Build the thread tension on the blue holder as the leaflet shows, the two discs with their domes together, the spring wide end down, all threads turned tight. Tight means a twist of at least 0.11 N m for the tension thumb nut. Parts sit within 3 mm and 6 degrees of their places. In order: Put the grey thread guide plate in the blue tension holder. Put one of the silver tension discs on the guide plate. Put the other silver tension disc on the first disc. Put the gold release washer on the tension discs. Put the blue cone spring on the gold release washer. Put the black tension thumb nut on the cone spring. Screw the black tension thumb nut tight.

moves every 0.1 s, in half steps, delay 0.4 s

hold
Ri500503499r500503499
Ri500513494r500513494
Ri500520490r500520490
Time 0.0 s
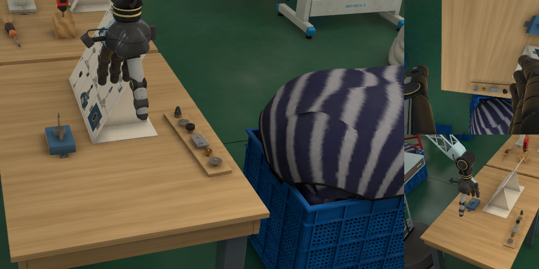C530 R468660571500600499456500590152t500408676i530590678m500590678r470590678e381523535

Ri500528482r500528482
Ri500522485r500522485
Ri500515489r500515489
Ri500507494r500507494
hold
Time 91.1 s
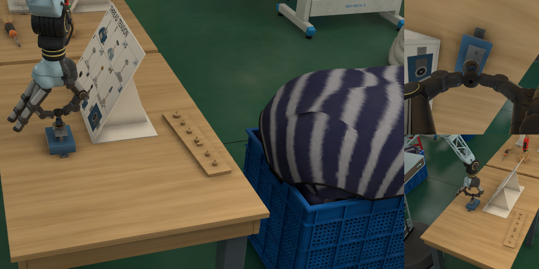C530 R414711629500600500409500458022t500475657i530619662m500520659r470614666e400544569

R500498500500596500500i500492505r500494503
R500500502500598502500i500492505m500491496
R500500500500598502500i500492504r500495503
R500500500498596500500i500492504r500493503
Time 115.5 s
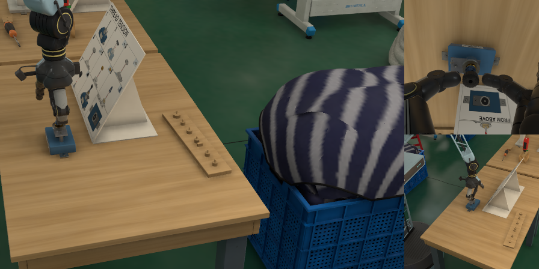C530 R414711630500600500453500588034t500470657i530618662m500527660r470622660e386539585

R500500500500404500500t500505500m500495500e531514464
R500500498502412500500t500508500m500492500
R500500498502444500500t500500499m500499500
R500500500500480500500t500501499i500497503m500498499r500499501
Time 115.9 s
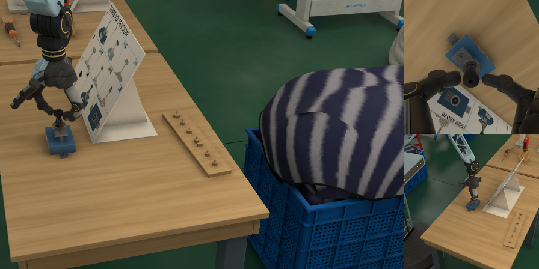C530 R414711630500600500404500527034t500470658i530624657m500527660r470625657e395542575

Rt500502498i500493506m500495497r500495504
Rt500506498i500493506m500491496r500491508
R500500498500508500500t500507498i500492506m500490496
R500500498500542500500t500510496i500492506m500486493r500492506
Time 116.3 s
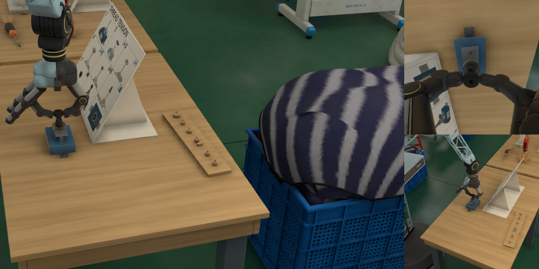C530 R414711629500600500403500475025t500474658i530625657m500523660r470624657e400544570

R500500500500580500500t500510495i500492506m500485492r500492506
R500498500500600500500t500511495i500492505m500483492r500492506
R500498500500604500500t500511495i500492505r500492505
R500498500500604500500i500492505r500496502
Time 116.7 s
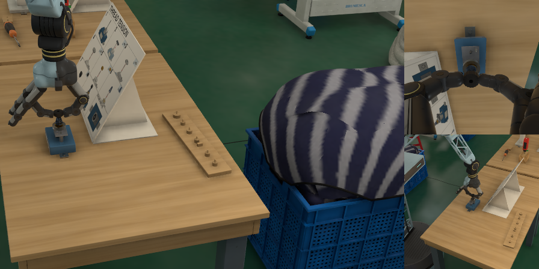C530 R414712630500600500403500477022t500476657i530618663m500520659r470617663e399544570

R500498500500604500500i500492505
R500498500500602500500i500492504r500497502
R500500500500602500500r500494503
R500500502500602500500
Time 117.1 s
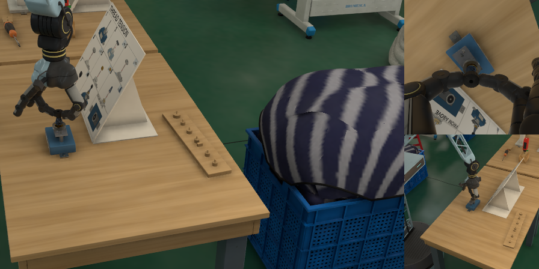C530 R414712630500600500413500550020t500477657i530607670m500520658r470607671e391541580

R500498502500602500500i500496502r500497501
R498498500500602500500r500496502
R496500501500596500500
R496498501500562500500t500511495r500495502
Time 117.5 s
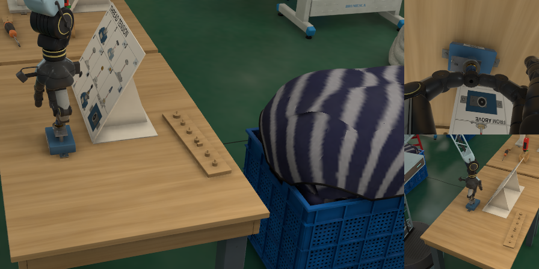C530 R415712630500600500471500596021t500477657i530598675m500520659r470602673e384539588

hold
hold
R498500502
R498500502500504500500
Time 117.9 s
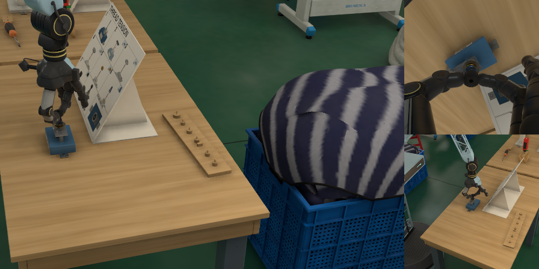C530 R415711630500600500540500592020t500476657i530595676m500520659r470598675e379538593

R498500502500528500500
R498500502500548500500
R495500503500536500500
R495500505498514500500
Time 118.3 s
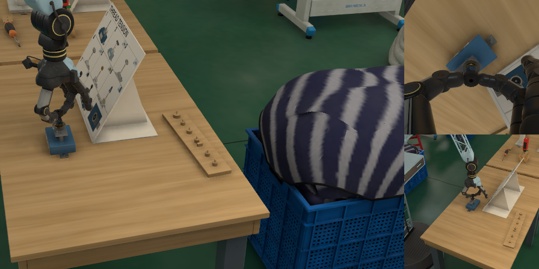C530 R415711630500600500544500590021t500476657i530595677m500520659r470595676e379538593

hold
R497500503
Rt500509496m500487494
Rt500503499m500495499
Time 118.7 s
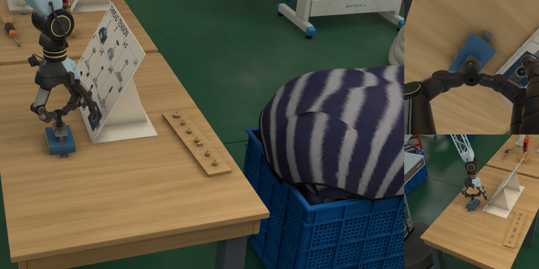C530 R415711629500600501564499577020t500477657i530595677m500520659r470595676e377538595

Rt500499500m500499500
Rm500501500
Rt500499499
Rm500501499
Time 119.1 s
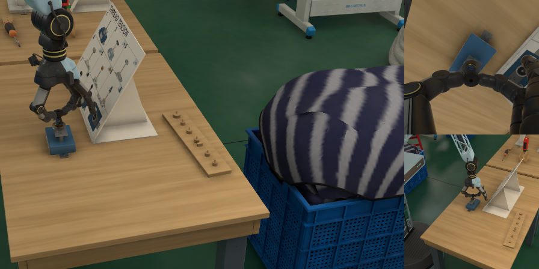C530 R415711629500600500565500576021t500476658i530595677m500520659r470595676e376538596

Rt500497500m500503500
Rt500493501i500510495m500507500r500510495
Rt500492502i500517491m500508501r500517491
Rt500495500i500521487r500517490
Rt500499500i500519487m500502501r500516489
